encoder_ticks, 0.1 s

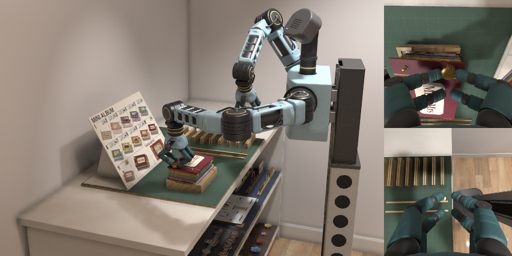R joints 150 7 -122 121 -39 82 87, 283 -102 1029, -7 -47 -88, -99 15 0, 11, tips 19 -13 130, 19 14 131, -19 14 131, -19 -14 131. L joints 88 53 -92 93 -87 83 32, 507 242 905, -1 -9 -100, 99 -14 0, 17, tips 19 17 109, 19 -16 109, -19 -11 106, -19 11 106. Torso joints 667. Base. Camera 57 2023 1669, 20 -93 -32, -98 -21 0
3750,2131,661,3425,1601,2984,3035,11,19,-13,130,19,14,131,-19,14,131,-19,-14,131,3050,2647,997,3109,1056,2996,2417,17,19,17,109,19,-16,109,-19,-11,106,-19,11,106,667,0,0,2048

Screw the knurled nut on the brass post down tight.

3751,2131,661,3425,1602,2984,3035,11,19,-13,130,19,14,131,-19,13,131,-19,-13,131,3050,2655,998,3119,1056,2996,2427,1,19,12,106,19,-8,104,-19,-8,104,-19,8,104,667,0,0,2048
